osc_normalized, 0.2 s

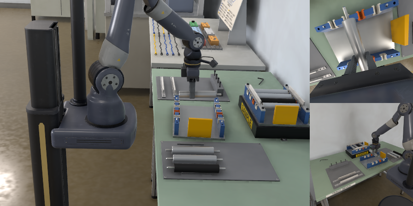R 398 115 119, 5 -1 -100, -6 -100 1, 29. Base. Camera 181 -1448 756, 4 92 -40, 100 -3 4

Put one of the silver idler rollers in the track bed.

[0.045, 0.240, -0.031, -0.002, -0.011, -0.010, 1.00, 0.000, 0.000, 0.000]
